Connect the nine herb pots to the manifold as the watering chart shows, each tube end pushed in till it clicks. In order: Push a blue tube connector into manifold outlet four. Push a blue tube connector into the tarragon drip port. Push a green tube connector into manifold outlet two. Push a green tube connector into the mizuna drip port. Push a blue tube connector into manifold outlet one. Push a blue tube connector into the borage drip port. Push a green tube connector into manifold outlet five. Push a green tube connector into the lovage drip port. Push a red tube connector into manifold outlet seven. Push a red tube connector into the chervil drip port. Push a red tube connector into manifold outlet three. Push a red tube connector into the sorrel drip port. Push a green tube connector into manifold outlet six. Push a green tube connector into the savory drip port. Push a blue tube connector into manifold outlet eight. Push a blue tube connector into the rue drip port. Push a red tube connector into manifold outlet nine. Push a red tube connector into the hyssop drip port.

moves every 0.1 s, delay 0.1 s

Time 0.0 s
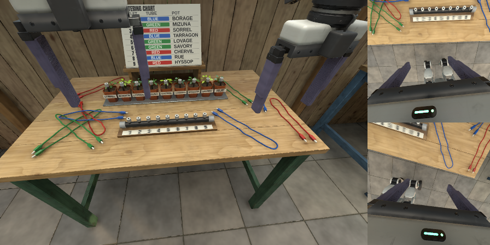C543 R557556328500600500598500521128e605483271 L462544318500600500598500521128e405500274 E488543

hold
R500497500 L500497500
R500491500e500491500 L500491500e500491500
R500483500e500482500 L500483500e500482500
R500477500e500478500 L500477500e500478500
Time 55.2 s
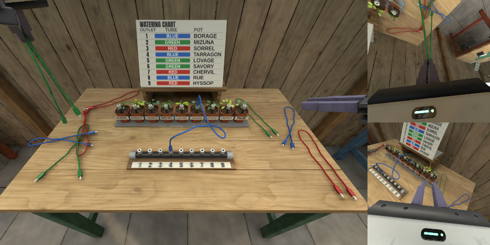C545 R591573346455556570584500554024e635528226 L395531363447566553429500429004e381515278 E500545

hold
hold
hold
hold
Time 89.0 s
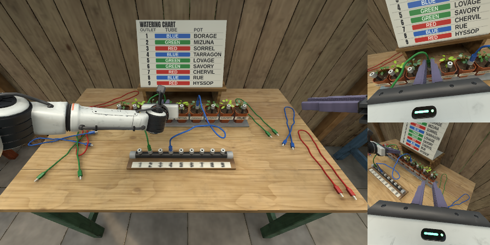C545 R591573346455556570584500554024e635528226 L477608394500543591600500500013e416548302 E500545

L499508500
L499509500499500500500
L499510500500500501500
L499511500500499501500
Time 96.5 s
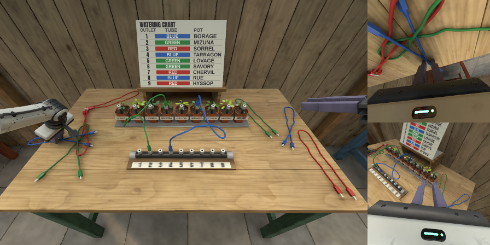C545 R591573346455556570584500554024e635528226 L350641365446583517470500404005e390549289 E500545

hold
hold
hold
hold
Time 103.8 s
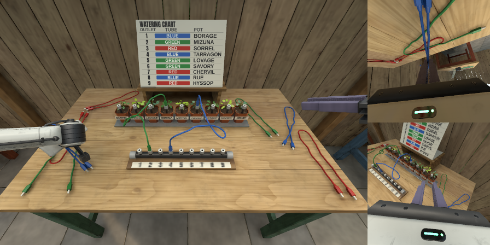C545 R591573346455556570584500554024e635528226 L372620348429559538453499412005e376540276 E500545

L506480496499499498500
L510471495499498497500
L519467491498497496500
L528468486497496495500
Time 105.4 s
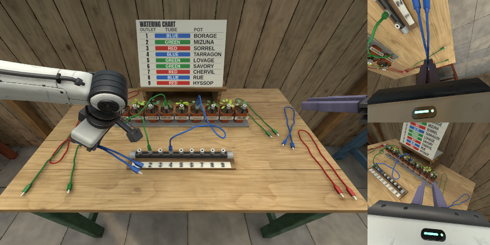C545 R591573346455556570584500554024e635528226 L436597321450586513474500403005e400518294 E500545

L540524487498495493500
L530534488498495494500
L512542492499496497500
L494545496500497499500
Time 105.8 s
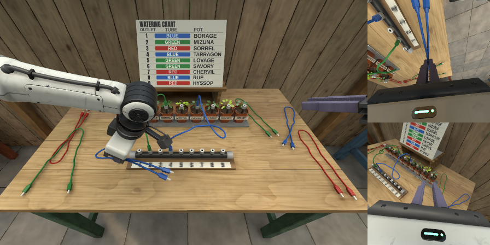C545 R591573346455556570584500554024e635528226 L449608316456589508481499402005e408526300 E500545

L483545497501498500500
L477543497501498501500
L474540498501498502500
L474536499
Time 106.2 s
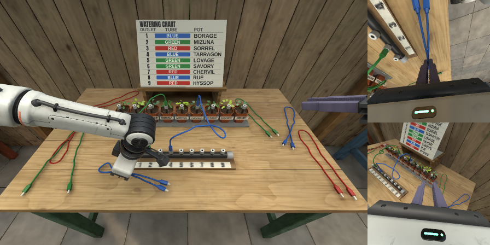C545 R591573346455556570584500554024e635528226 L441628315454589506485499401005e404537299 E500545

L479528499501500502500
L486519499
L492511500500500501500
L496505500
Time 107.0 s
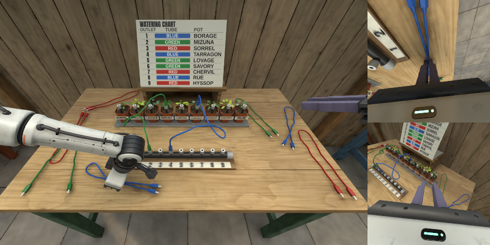C545 R591573346455556570584500554024e635528226 L432640315452587507486500401005e402542297 E500545

L500500500500500500517
hold
hold
hold
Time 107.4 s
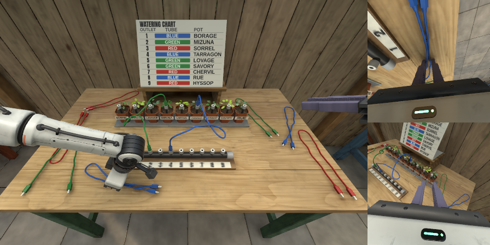C545 R591573346455556570584500554024e635528226 L432640315452587507486500401022e402542297 E500545

L501499500
L503494499
L506487499
L509478499
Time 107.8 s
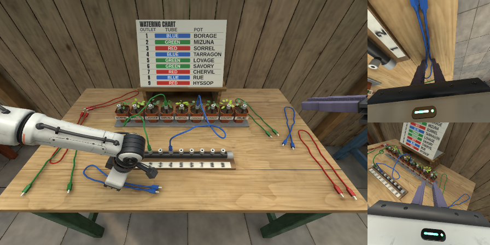C545 R591573346455556570584500554024e635528226 L434636314452588507486500401022e402540297 E500545

L511470499
L511463498
L509461499
L506468499
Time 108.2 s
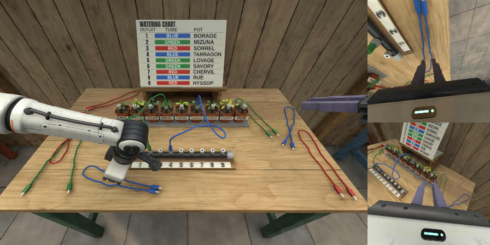C545 R591573346455556570584500554024e635528226 L438622314452588507485500401022e402533297 E500545

L503477499
L501488500
hold
hold
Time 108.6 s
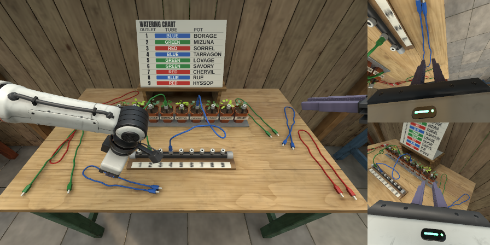C545 R591573346455556570584500554024e635528226 L439616314452588507486500401022e402530297 E500545

L501501500502496498505
L502501500504490495500
L504502500507482491500e487501493
L505503499510474487500e482501489
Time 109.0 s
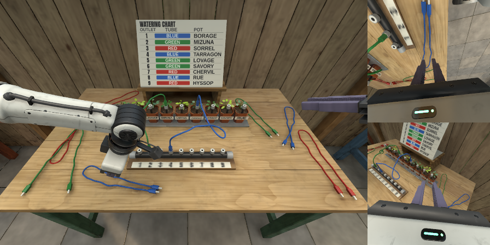C545 R591573346455556570584500554024e635528226 L440616314458591505501506400027e399531295 E500545

L507503499510469485497
L508503499509467484500
L508504499507466484500
L509503499505465485507
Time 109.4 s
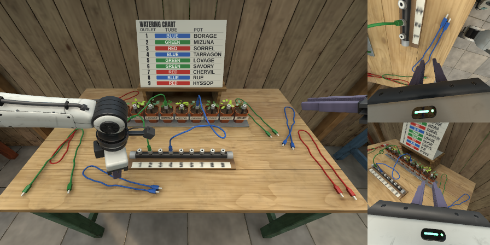C545 R591573346455556570584500554024e635528226 L443618313478598502551514415024e389533289 E500545

L509503499503465485500
L509504500502465485500e482505482
L510504499500464486500
L510503499498464486500
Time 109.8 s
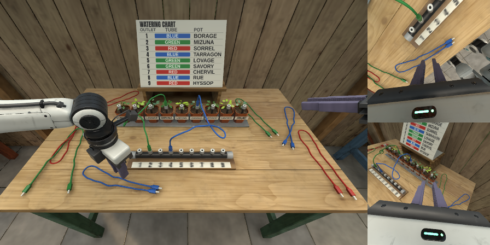C545 R591573346455556570584500554024e635528226 L447619313500600499589500454024e381536282 E500545

L510503499496464486500
L509504499494465486500
L510504499491465486500
L510504499489466487500e490507486
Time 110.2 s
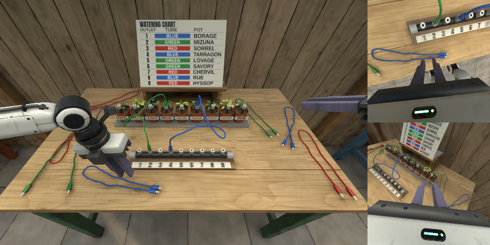C545 R591573346455556570584500554024e635528226 L452621312525597495596476515024e375541274 E500545

L510504499488466487500e493506488
L511505499487466488500e492505488
L510506499485467488500
L510505499482469488538
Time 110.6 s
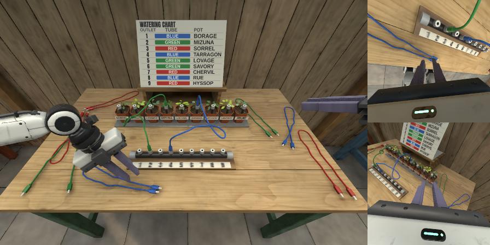C545 R591573346455556570584500554024e635528226 L456622312543590493574469560024e372543269 E500545

L510505499481470488500
L510506499480470488500
L510507499479472489500
L510508499479476490500
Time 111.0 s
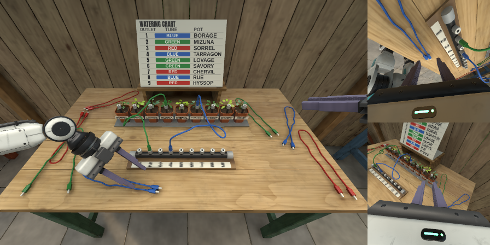C545 R591572346455556570584500554024e635528226 L461625312561578491534484593062e371547266 E500545

L509508499483482492500
L507507499488488495500
L505506499494494497500
L503505499499498499500
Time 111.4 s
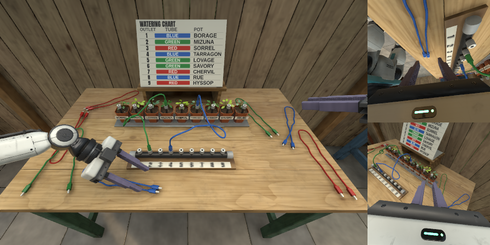C545 R591572346455556570584500554024e635528226 L464629311570570489514501599062e371551266 E500545

hold
hold
hold
L504501501508501499464
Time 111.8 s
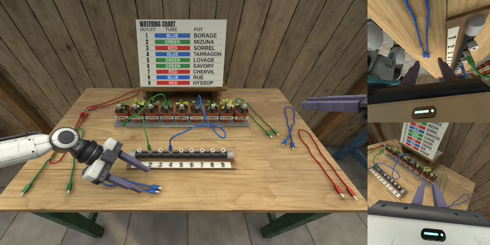C545 R591572346455556570584500554024e635528226 L464629311570571490514500599062e371551266 E500545

L509501501516502497500e495498491
L512503501522502496500
L514504502524502496500
L514504501523502496500
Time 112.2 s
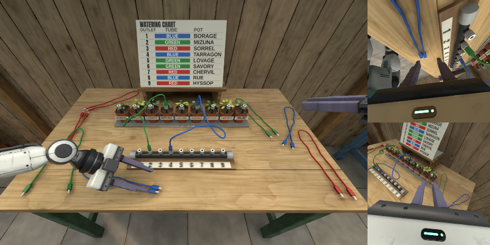C545 R591573346455556570584500554024e635528226 L469631312574567509516470594034e369552261 E500545

L512505502520502496500
L508507501512501498500
L506507500
L503506500
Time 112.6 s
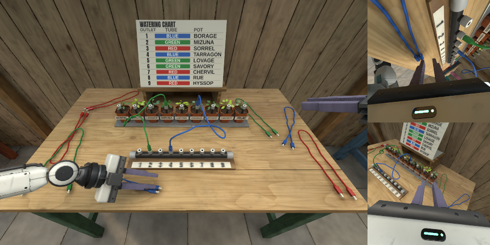C545 R591573346455556570584500554024e635528226 L473633312576562520517452586026e369555259 E500545

L500505500
L500505500
L500506500
L500506499499500500500
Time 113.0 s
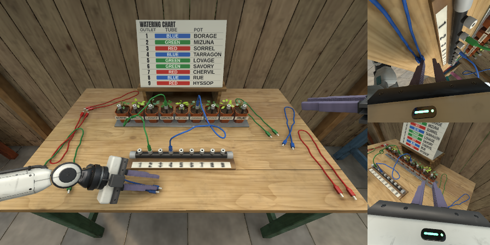C545 R591573346455556570584500554024e635528226 L474635312576562520517452586026e370557260 E500545

L499506497496500501500
L498509496489500503500
L498512496483500504500
L498515496478500505500
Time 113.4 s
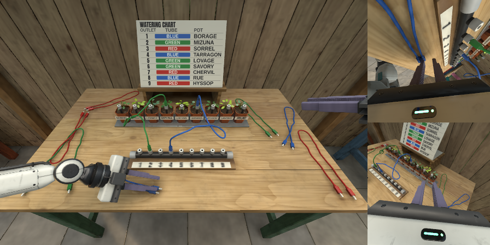C545 R591573346455556570584500554024e635528226 L473636312575565511517465592025e371557263 E500545

L498516495475501506500e516501527
L498516494477501506500
L498514494482500506500
L498511494490500504500
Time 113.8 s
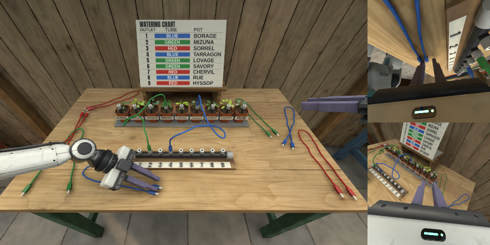C545 R591573346455556570584500554024e635528226 L473638311571569489519497598025e377557273 E500545

L498510494496501502475
L498509494499501502500
hold
hold
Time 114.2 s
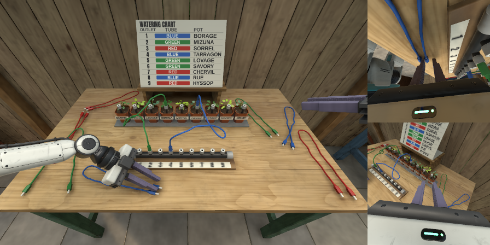C545 R591573346455556570584500554024e635528226 L473639311571570486519500598013e378557274 E500545

hold
hold
hold
hold
L498505498
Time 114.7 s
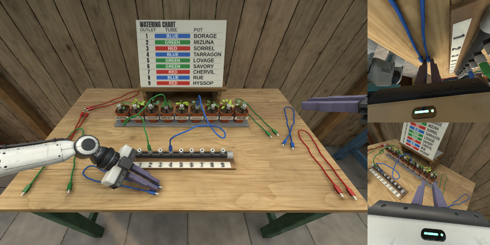C545 R591573346455556570584500554024e635528226 L473639311571570487519499598011e378557274 E500545

L498501498
L499501501
L500505505
L501505508
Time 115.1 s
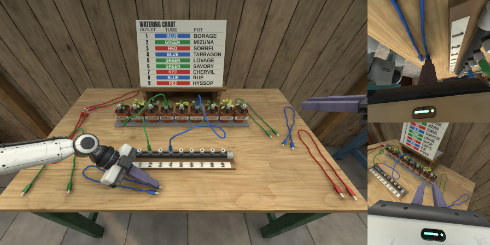C545 R591573346455556570584500554024e635528226 L473637311570570486520500598000e378556274 E500545

L501505508500500501522
L500505505
hold
hold
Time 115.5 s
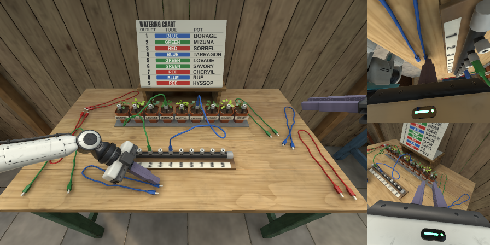C545 R591573346455556570584500554024e635528226 L474637314570570486519500598003e379557275 E500545

hold
hold
L499505497
L499508497
L499511497
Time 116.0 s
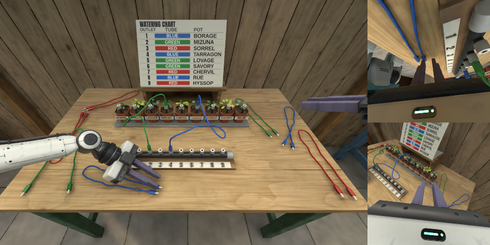C545 R591573346455556570584500554024e635528226 L474637314570570486519500598022e379557275 E500545

L499512497
L498514497
hold
L497514498500500502478
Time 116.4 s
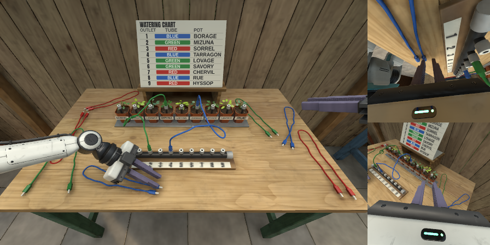C545 R591573346455556570584500554024e635528226 L474637314571569486520500598022e379558276 E500545

hold
hold
hold
hold
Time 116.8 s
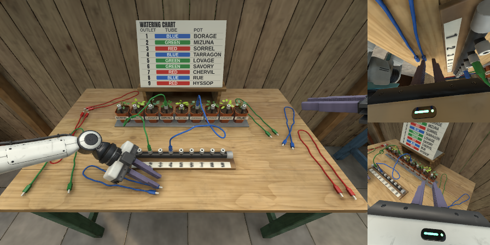C545 R591573346455556570584500554024e635528226 L474637313571569484520501598011e379558275 E500545

hold
hold
L497513494500500503500
hold
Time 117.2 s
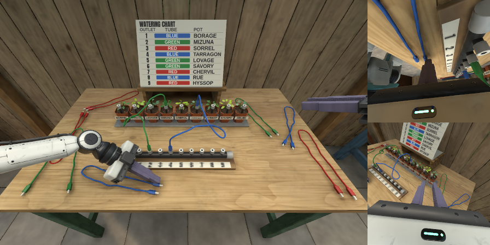C545 R591573346455556570584500554024e635528226 L474637315571569486519499598000e379558275 E500545

hold
hold
hold
hold
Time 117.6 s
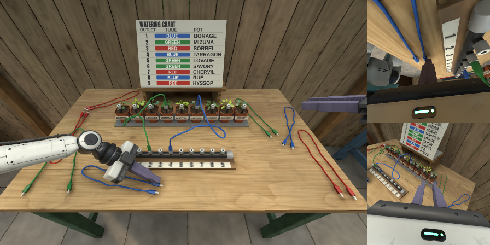C545 R591573346455556570584500554024e635528226 L474637315571569487519499598000e379558275 E500545

L497513495499500503514
L496508494499500503509
L495501495499501503540
L490491496499501502540
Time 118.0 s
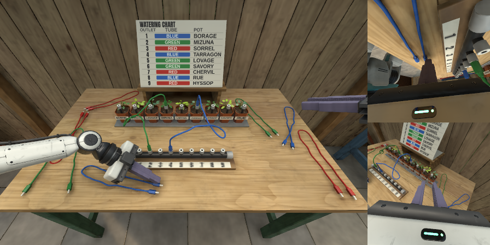C545 R591573346455556570584500554024e635528226 L474637314571569487519499598000e379557275 E500545

L485483500500500502540
L483479504500500501540
L483483504500500500526
L488490503
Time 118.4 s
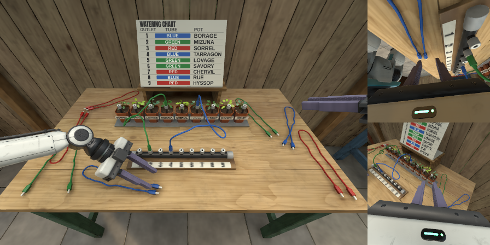C545 R591572346455556570584500554024e635528226 L468630314570571487519500598062e375552271 E500545

L494496501
L498499500
L499500501
hold
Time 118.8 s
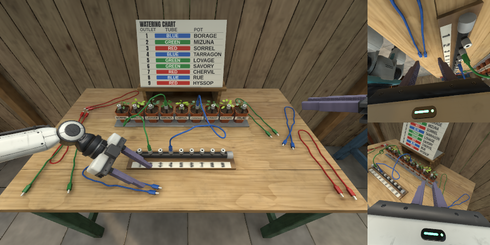C545 R591573346455556570584500554024e635528226 L465628314570570487519500598062e374552270 E500545

L500500500
L501500499501501500464
L504501497507501499500
L507503496515502497500
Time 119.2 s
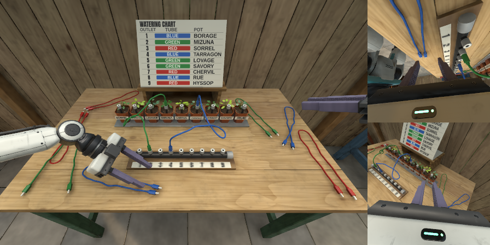C545 R591573346455556570584500554024e635528226 L466628314570571488520498598062e373552269 E500545

L509505493521503495500e489501481
L510507492524503494500e489502479
L510509492523503494500
L510510493519503495500
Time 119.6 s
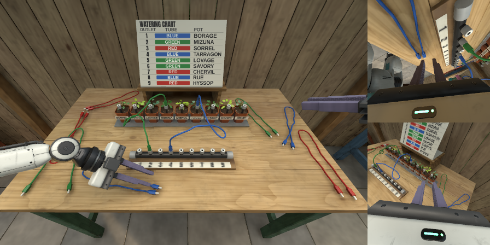C545 R591573346455556570584500554024e635528226 L470631311575566507522466591026e369553261 E500545

L507512495511501497500
L504513497504500499500
L502511498
L500510498
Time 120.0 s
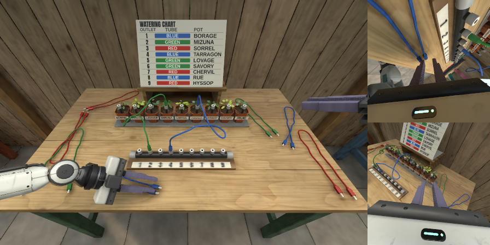C545 R591573346455556570584500554024e635528226 L472635310577561515522451584025e369557259 E500545

L500513497
L500516496
L499515492496501502500
L498514494494500503500
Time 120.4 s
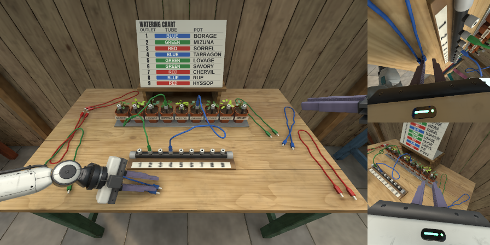C545 R591573346455556570584500554024e635528226 L473636311578561515522451584024e370558259 E500545

L498516496488500504500
L498518495482501506500
L498520495477501508500
L498520493474501509500
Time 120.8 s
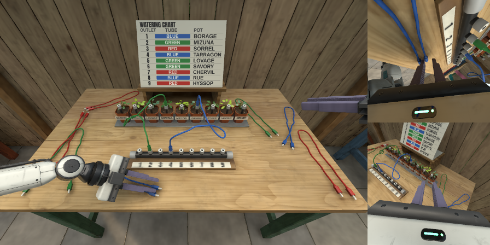C545 R591573346455556570584500554024e635528226 L473638311575566504523468592024e373558266 E500545

L497517491476501508500e519501528
L497514490481501507500
L497512489489501505500
L497511489495501503476
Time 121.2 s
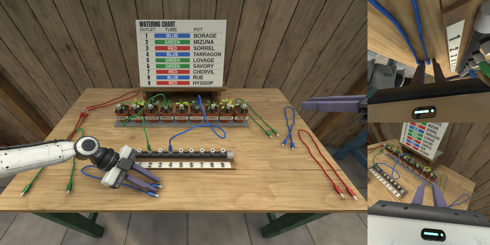C545 R591573346455556570584500554024e635528225 L473640311570569485525497597024e379558275 E500545

hold
hold
hold
hold
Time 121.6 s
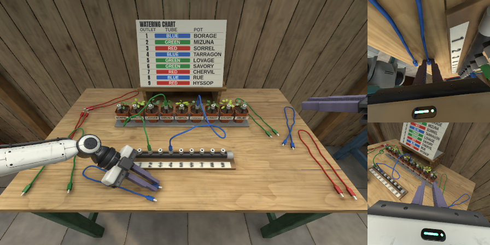C545 R591573346455556570584500554024e635528226 L473640311570569484524498597013e379558275 E500545

hold
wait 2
L498503494
L498494494501502504500
L498478497510505508500
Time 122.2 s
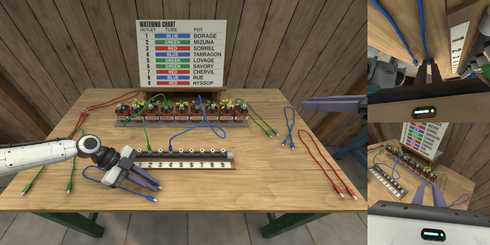C545 R591573346455556570584500554024e635528226 L472640309569571483526499597013e378556274 E500545

L498465503520507511500
L497464508525510515500
L495467513526512518500
L493472519527513520500
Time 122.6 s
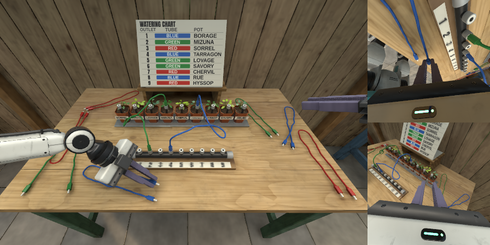C545 R591572346455556570584500554024e635528226 L471626311553585500539476589013e375542275 E500545

L492476521527513521500
L492478522526514522500e516477519
L491479523524514524500
L490480524523514525500
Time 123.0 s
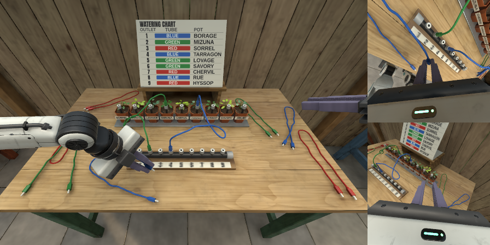C545 R591573346455556570584500554024e635528226 L468616320527592527566462564013e382533282 E500545

L488481524522513527500
L485482525521513528500
L482483526519512529500e531483521
L476489527516511528500e525486515
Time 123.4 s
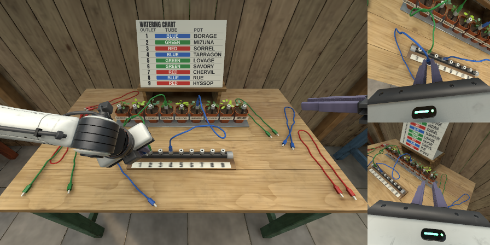C545 R591573346455556570584500554024e635528226 L461607332495582557592481535013e394526292 E500545

L472498526514509525500e517494510
L480510516508505515500
L492519506
L498517501
